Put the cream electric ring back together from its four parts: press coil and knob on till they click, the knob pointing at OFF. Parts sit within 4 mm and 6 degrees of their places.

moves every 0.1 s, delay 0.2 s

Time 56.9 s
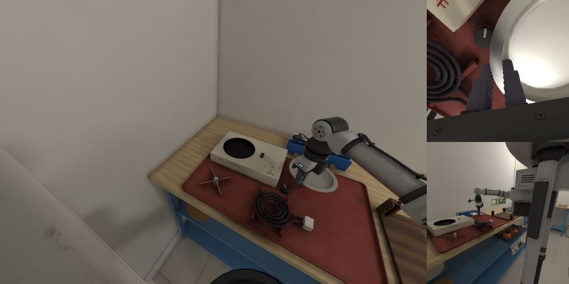C539 R579619338499600500587500550014e600568249

R451492537e487491549
R450497538e485494548
R450501538e482497549
R450503538e479499549
R450505537e476500548
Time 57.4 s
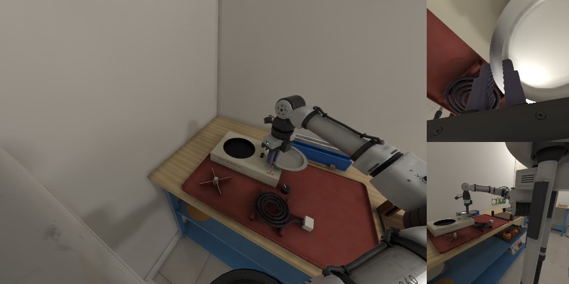C539 R556612356500600499586501550014e594562272

R450505537e472500548
R450504537e469500546
R451504537e467501543
R456503533
R462503528
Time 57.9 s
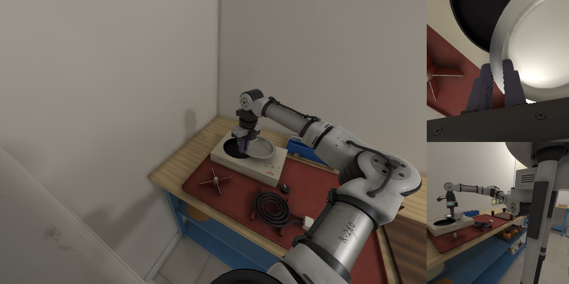C539 R531615374500600499586501550014e581562296

R472503521
R481502515
R491501508
R496500503501500500500
hold
